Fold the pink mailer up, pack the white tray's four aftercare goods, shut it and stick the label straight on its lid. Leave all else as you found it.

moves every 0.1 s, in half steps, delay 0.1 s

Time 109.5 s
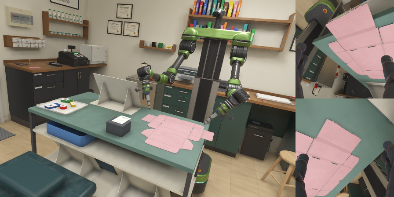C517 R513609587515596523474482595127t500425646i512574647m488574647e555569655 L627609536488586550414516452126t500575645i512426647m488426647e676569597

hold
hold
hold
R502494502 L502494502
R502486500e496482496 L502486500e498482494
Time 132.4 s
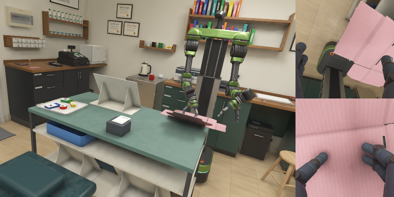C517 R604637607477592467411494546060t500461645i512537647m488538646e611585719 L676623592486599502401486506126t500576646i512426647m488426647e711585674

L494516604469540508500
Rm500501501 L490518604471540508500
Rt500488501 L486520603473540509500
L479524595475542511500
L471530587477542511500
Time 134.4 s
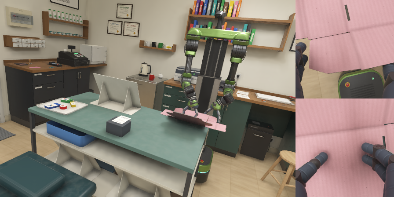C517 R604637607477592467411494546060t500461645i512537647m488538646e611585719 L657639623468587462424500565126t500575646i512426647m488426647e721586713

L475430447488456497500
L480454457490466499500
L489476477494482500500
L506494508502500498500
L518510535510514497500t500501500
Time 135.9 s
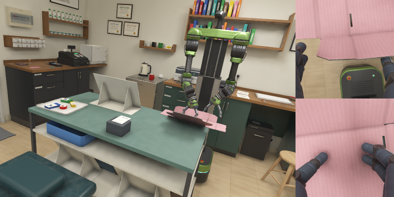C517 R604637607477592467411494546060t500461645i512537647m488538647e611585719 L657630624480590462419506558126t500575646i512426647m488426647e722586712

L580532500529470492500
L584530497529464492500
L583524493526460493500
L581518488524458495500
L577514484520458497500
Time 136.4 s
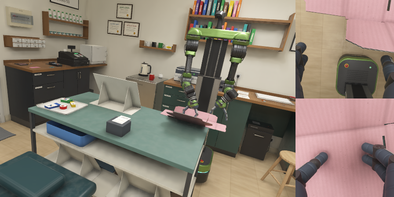C517 R604637607477592467411494546060t500461645i512537647m488538647e611585719 L673636624491597476408501539126t500575646i512426647m488426647e719586713

L573510482518456497500
L567506482518456497500
L563504481518456497500
L557502481516456499500
L549502483516456499500
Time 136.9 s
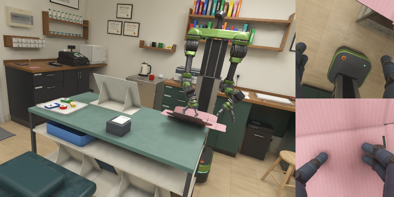C517 R604637607477592467411494546060t500461645i512537647m488538647e611585719 L688638621497599488400499509126t500575646i512426647m488426647e716587712

Rm500499500 L535500486514456499500
L518498495514456499500
L492498508512464499500
L467496518510474499500
L447488517506484500500
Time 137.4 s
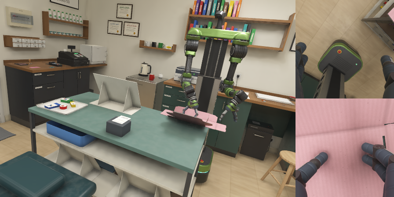C517 R604637607477592467411494546060t500461645i512537647m488538647e611585719 L692637620500600498402500480126t500575646i512426647m488426647e715587710

L435476508504490500500
L433454486502494502500
L430440468502496502500t500501500
Rt500491502 L418440467
L401454481500498502500
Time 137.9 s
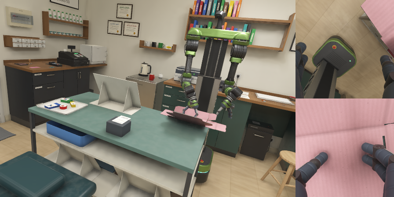C517 R604637607477592467411494546060t500461645i512537647m488538647e611585719 L679630619500600500404500473126t500574646i512426647m488426647e717587708

L392478504500500502500
Rt500491501 L392504526500502502500t500502499
L409532549500502500500
Rm500498500 L430552564
L459546554502502498500
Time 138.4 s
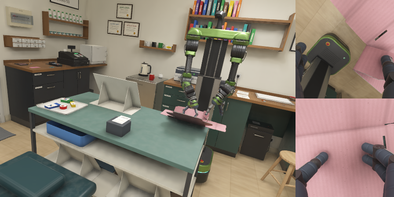C517 R604637607477592467411495546060t500461646i512537647m488538647e611585719 L659629622500600500404500473126t500575646i512426647m488426647e716588700

Lt500501499
hold
L500504502500500502500
Rt500491500 Lt500499500
Rm500498500
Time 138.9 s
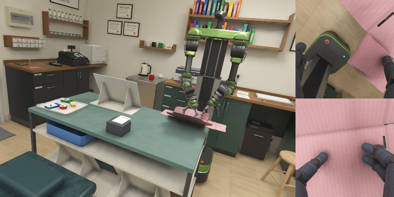C517 R604637607477592467411495546060t500461646i512537647m488538647e611585719 L655633628501600501403501474126t500576645i512426647m488426647e719588703

hold
Lt500499501
L509486482t500490501i500509500m500509500
L524462455t500486501i500512500m500512500
Rt500492501 L550448433498504502500t500488500i500511500m500511500
L580454426496510500500t500489500i500511500m500511500
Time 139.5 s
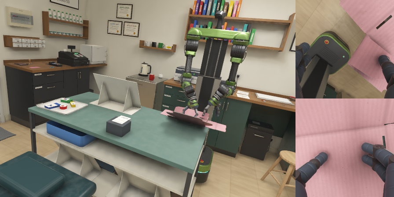C517 R604637607477592467411494546060t500461645i512537647m488538646e611585719 L656631625500600500403500474116t500567646i512434647m488434647e718588702

L586464431490520497500t500489500i500511500m500511500
L566470436486530497500t500489500i500511500m500511500
L529472440484538497500t500489500i500511500m500511500
Rt500492501 L495474444484542497500t500489500i500511500m500511500
L469474446484544497500t500489500i500511500m500511500
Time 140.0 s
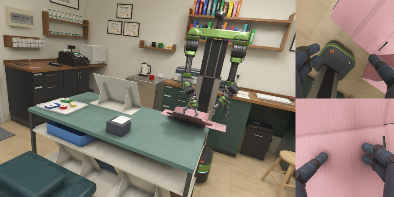C517 R604637607477592467411494546060t500461645i512537647m488538646e611585719 L669623611500600494401499488082t500550646i512451647m488451647e714588696

L453478451484544497500t500497500i500502500m500502500
L440482455484546497500t500487498i500510499m500510499
Rt500493501 L430488456484544499500t500497499i500502499m500502499
L422500454486542499500t500487498i500511499m500511499
Rm500498501 L419518451488538499500t500503500i500499500m500499500
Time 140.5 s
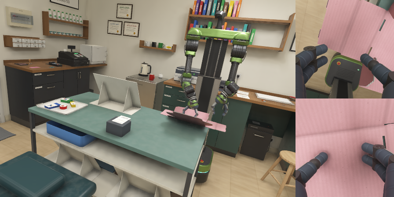C517 R604637607477592467411494546060t500461645i512537647m488538646e611585719 L660619601498598483402502520055t500536645i512463646m488463646e709587684

L419542451490530499500t500504501
L424568456492522500500
L438584465494514500500
L453586477
L470578490
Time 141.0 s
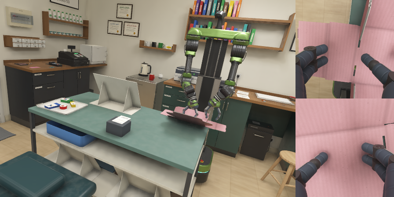C517 R604637607477592467411494546060t500461645i512537647m488538647e611585719 L644628592495597477408505540058t500538646i512463646m488463646e702584673

L482566499498500500500
L492550502
hold
Rt500493502 Lt500503501
Rm500498500 Lt500504501
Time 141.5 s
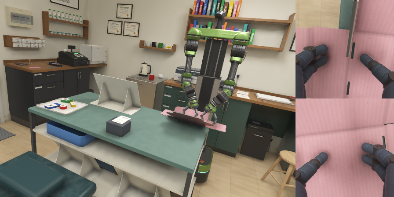C517 R604637607476591467411494546060t500461645i512537647m488538647e611585719 L639638590494597475409504541056t500536644i512462646m488462646e701584672

Lt500505501m500501501
Rt500493501 L504526500t500506501
R504524508 Lt500507502
R504492504508500500500
R500456504506500496500 Lt500508502
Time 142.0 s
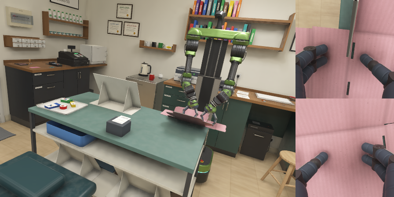C517 R604637607477591467411494546060t500461646i512537647m488537647e611585719 L639638590494597475409504541057t500536644i512462646m488462646e701584672

R487428511506500494500t500494500m500499499 Lt500508502m500501501
R469408522505500490500t500502499m500501499 Lt500509502m500501502
R452416543509502488500t500505499m500502500 Lm500501502
R439422559511502487500t500505499 Lt500509502
R432430568513504487500 Lt500509502
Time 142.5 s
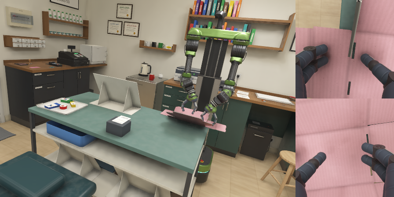C517 R600623613482594471411497546062t500458646i512537647m488537646e610585720 L640637590494597476409504541057t500537645i512462646m488463646e701584672

R434438570513504489500t500502500
R451458551 Lt500510502m500499501
R472480529506502496500
R489494509 Lt500511501
hold
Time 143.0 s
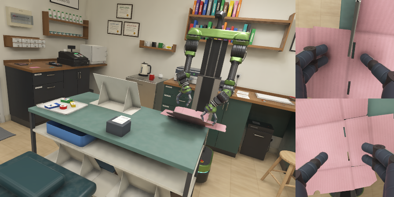C517 R590613624487596477412500548060t500461646i512537647m488538647e607586722 L639637590493597476409504541057t500537646i512462646m488463647e701584672

Lt500512501m500499501
hold
Lt500512501m500498501
Lt500513501
R496506496
hold
R494506496 Lt500514501m500497501
hold
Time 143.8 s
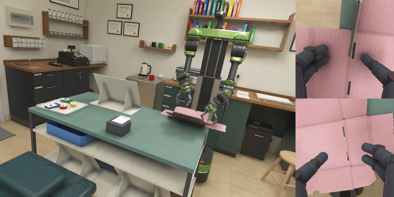C517 R590613624487597477412500548060t500461646i512537647m488538647e607586722 L640637590493597476409504541057t500537646i512462646m488463647e701584672

hold
Lt500515501m500496501
hold
R496502504500502498500t500496500i500504500m500504500
R480510537504510494500t500488500i500513500m500512500 Lt500516501
R460520578511518491500t500480500i500520500m500520500 Lm500495501
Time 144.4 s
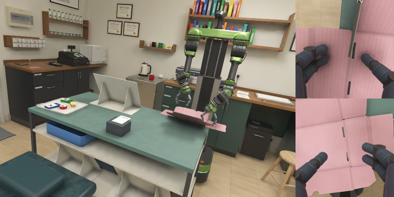C517 R589614624488597477413500549064t500459646i512540647m488540647e607586722 L640637590493597476409504541058t500538646i512462646m488463647e701584672

R444528609515526487500t500475500i500525500m500522500
R439532623517530487500t500476500i500522500m500524500
R441538625517532487500
R443542625517532487500t500492499i500509499m500510499 Lt500513500
R447550623517532487500i500504499
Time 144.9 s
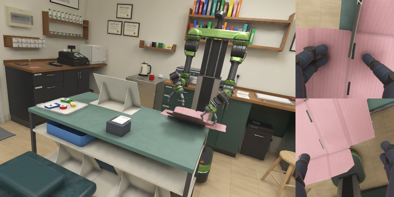C517 R578620646493599488423502564127t500426646i512571647m488572647e609588734 L639637590493597476409504540061t500541646i512462646m488462647e701584672

R453556622517532489500m500501500 Lt500512500
R466572612515532491500 Lt500511500
R478584601512530495500 Lt500501500i500502500m500501500
R492582578508524496500 Lt500495500i500505500m500504500
R503568552506516498500 Lt500493500m500506500
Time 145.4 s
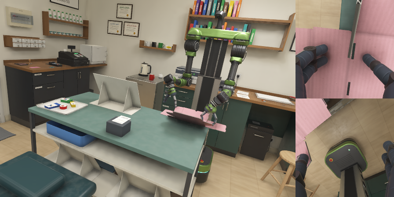C517 R571633670499600498440501580127t500425646i512574647m488574647e618588746 L639638590493597476409504540061t500540645i512463646m488462646e701584672

R517542517504510500500 Lm500506500
R529516486 Lt500496500i500501500m500506500
R536488456 Lt500497500i500499500m500505500
R535466438500502500500 Lt500498500i500498500m500504500
R526444427 Lt500499501i500497500
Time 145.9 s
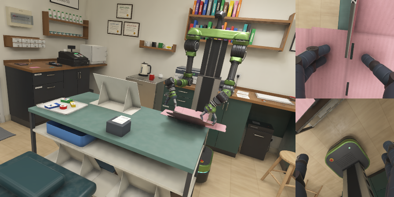C517 R575638671500600501445499583127t500425646i512574647m488574647e621587751 L639638590494597475409504540058t500538644i512466646m488460646e700584672

R520430425498502498500
R530432424 Lt500500501m500503501
R548448425
R572476430 Lt500499501
R587504443 Lm500504501
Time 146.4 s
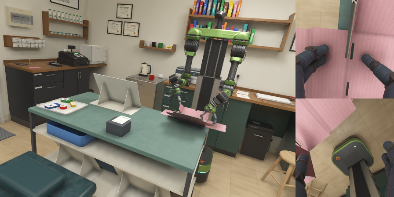C517 R582626656500600500445500584127t500426646i512574647m488574647e615588744 L639638590494597476409504540059t500538644i512464646m488460646e700584672

R592534467500498500500t500498499
R587554491500496502500
R560548503t500498499
R526526505
R476484503500502498500
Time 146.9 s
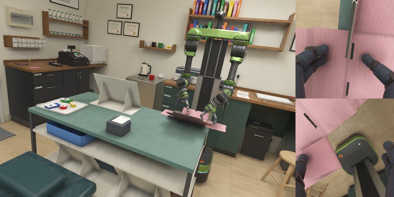C517 R598633651499600500444499583127t500424645i512574647m488574647e615588746 L639638590494597476409504540059t500539644i512464646m488461646e700584672

R432454504500504494500
R401446521503508490500
R388456536507510484500t500501501
R392470530513516477500 Lm500503501
R403474511516520469500
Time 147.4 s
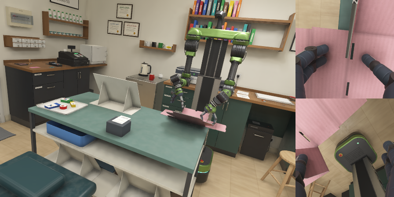C517 R583625655506600502448502585127t500424645i512574647m488574647e614588743 L639638590494597476409504540059t500539644i512464646m488461646e700584672

R419478486518524463500t500501500
R430480468518526461500
R438486455516528461500
R445492447514528461500
R447502443512530461500
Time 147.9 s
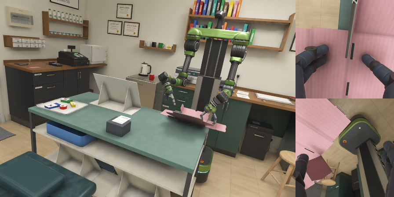C517 R568621652533594509464503593127t500425646i512574647m488574647e601586727 L639638590494597476409504540059t500539644i512464646m488460646e700584672

R447510441510530460500
R449518439510532462500
R449526437510532462500
R451532435510532464500
R453538435510532464500
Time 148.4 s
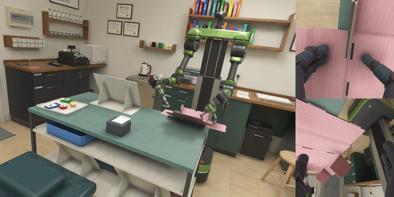C517 R557624640559580506486502599127t500425645i512574647m488574647e585579714 L639638590494597476409504540059t500539644i512464646m488460646e700584672

R461542438512530469500
R469546442513528475500
R483548447517522481500
R499546454519516487500
R522536457519510489500
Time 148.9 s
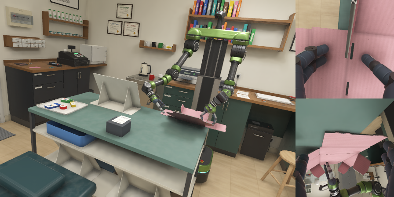C517 R551633627575566501505494600127t500425645i512574647m488574647e570567701 L639638590494597476409504540059t500538644i512464646m488460646e700584672

R544522462516504493500
R560502469512498493500
R565482478509494490500
R562454495505490486500
R560434509501488484500
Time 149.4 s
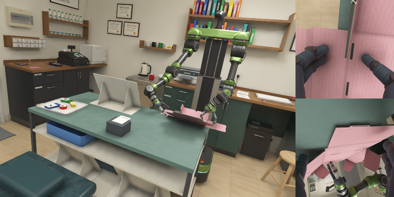C517 R560634621580560506505483599127t500425645i512574647m488574647e567559692 L639638590494597476409504540059t500538644i512464646m488460646e700584672

R573432512501486486500
R594446503501486488500
R607478484500488492500
R608510466502490494500 L508526502500500496500t500500501
R587540451502490498500
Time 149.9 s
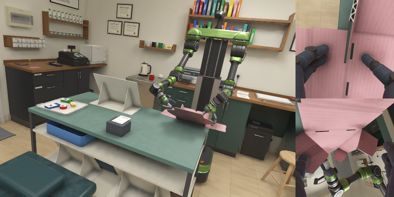C517 R576624621583554513495483598127t500425645i512574647m488574647e579569698 L639638590494597476409504540059t500538644i512464646m488460646e700584672

R563554447504490500500 Li500499500
R534544462
R515522481 Lt500499501
R498494506498502500500
R483474523498504500500t500499500 Lt500498501i500501500m500504500
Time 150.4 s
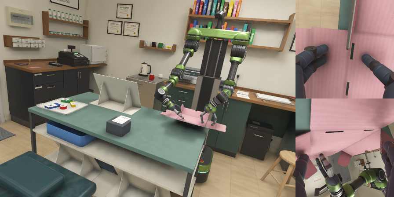C517 R586631614583553518490482598127t500426646i512574647m488574647e580564688 L639638590494597476409504540060t500539644i512464646m488460646e700584672

R466460538498506500500
R452456543498508500500
R434462542500508500500
R426472538500508500500
R440484527502506500500
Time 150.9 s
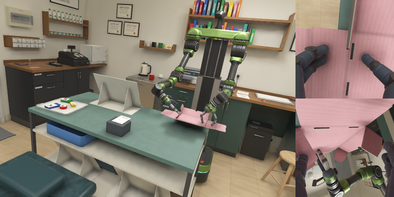C517 R578624621583553513495483598127t500425646i512574647m488574647e581570697 L639638590493597476409504541059t500539644i512464646m488460646e700584672

hold
Lt500499501m500504501
hold
Li500499500
Lm500503501
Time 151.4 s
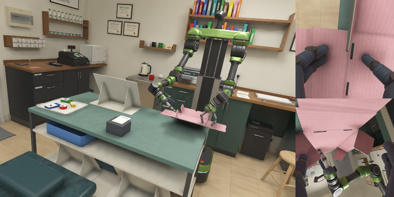C517 R572622624584553512497483598127t500425646i512574647m488574647e578570699 L639638590494597476409504541059t500538644i512464646m488460646e700584672

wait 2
R504498498
Lm500504500
hold
Li500501500
hold
